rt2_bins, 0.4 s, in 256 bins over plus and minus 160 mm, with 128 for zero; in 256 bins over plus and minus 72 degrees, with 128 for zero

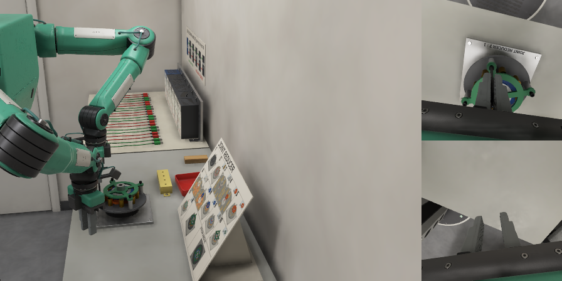R 348 -239 120, -1 0 -100, 70 -72 -1, 26. L 337 18 148, 0 0 -100, -17 99 0, 5. Base. Camera 609 -1414 843, 6 93 -37, 100 -6 1

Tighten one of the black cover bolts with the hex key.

0 128 128 128 128 128 128 195 128 129 127 128 128 38 254 128 128 128
